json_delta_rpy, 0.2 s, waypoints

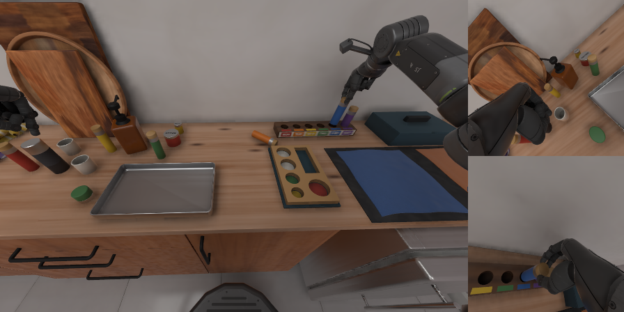R 712 -423 154, 0 1 -100, 91 -41 0, 21, tips 15 27 124, 24 64 125, 6 63 125, -10 43 56, -22 42 51. L 448 479 193, -1 0 -100, -100 9 1, 0, tips 21 -44 80, 17 -48 125, 6 -44 75, -10 -40 66, -22 -39 60. Base. Head 0 37. Camera 145 1 412, 71 0 -70, 0 -100 0

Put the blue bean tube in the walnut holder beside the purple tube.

{"right": {"position": {"x": 0.3, "y": -0.1, "z": -6.5}, "rotation": {"roll": -0.1, "pitch": 0.0, "yaw": 0.0}, "grip": 0.07, "thumb": {"thumb_x": 0.9, "thumb_y": 13.3, "thumb_z": -3.3}, "index": {"index_x": -1.4, "index_y": -8.8, "index_z": -2.7}, "middle": {"middle_x": -0.1, "middle_y": -5.4, "middle_z": -2.0}, "ring": {"ring_x": -0.1, "ring_y": 0.3, "ring_z": -0.2}, "little": {"little_x": 0.4, "little_y": 0.0, "little_z": 0.0}}, "left": {"position": {"x": -0.1, "y": 0.1, "z": 0.0}, "thumb": {"thumb_x": 0.0, "thumb_y": -0.1, "thumb_z": 0.1}, "index": {"index_x": 0.4, "index_y": 0.3, "index_z": -0.3}, "middle": {"middle_x": 0.0, "middle_y": 0.0, "middle_z": -0.1}, "ring": {"ring_x": 0.4, "ring_y": -0.2, "ring_z": -0.2}, "little": {"little_x": -0.5, "little_y": 0.6, "little_z": 0.4}}, "base": {"forward": 0.0, "left": -0.1, "turn_left": 0.0}}
